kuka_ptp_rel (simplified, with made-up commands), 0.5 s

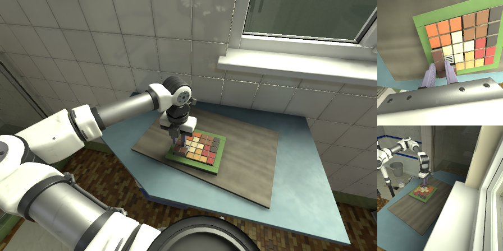R joints -83 98 87 125 81 88 144, 608 130 68, 0 1 -100, -11 -99 -1, 23. Torso joints 543. Base. Camera 248 17 555, 67 15 -73, 21 -98 0

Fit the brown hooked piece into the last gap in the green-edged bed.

PTP_REL {A1 0.15, A2 -0.94, A3 1.79, A4 0.19, A5 1.80, A6 -0.94, A7 0.34}
GRIP(14.6)
